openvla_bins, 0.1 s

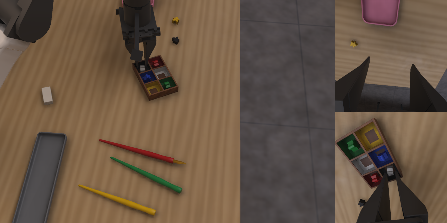R -58 -111 1147, -1 60 80, -99 12 -11, 16. L 21 -370 1247, -3 62 79, 18 -77 61, 75. Camera 1683, 2 -60 -80

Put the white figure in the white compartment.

128 128 128 128 128 128 55 128 128 128 128 128 128 255
